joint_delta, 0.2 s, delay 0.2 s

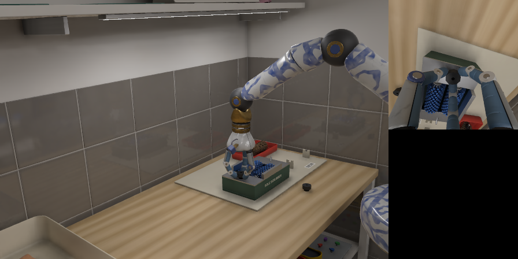R joints -12 46 1 79 -1 53 23, 603 120 81, 1 0 -100, 98 -18 1, 23, tips 0 -20 145, 17 9 146, -17 9 145. Torso joints 526. Base. Camera -128 1042 586, 69 -67 -28, -71 -70 -4

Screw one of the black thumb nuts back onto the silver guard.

R420506374498610508961485t500510496i486495493m514492492 B500500500
